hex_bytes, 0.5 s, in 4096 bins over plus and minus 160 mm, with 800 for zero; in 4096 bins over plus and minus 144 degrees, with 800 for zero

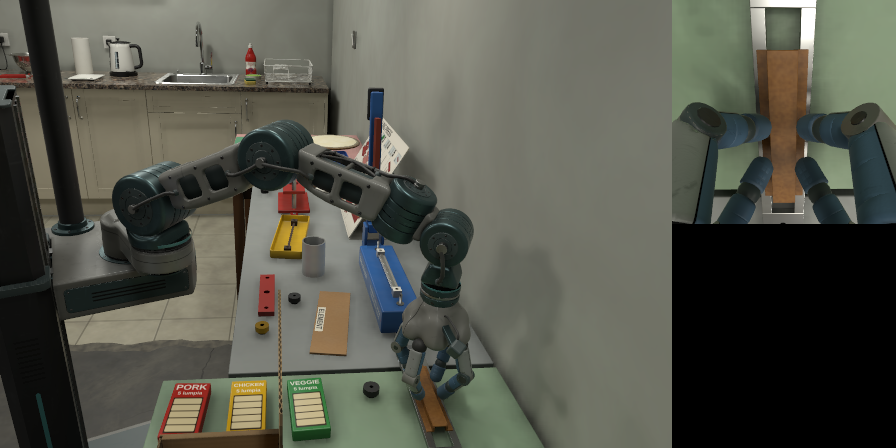R 171 568 700, -1 100 0, -78 -1 63, 36, tips 0 -28 157, 28 0 157, 0 27 157, -27 0 158. Base. Camera 608, 1 39 92, 100 -3 0

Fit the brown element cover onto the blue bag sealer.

8017FE83C800800800D358008348007CB8008018007BD801842800801800800800
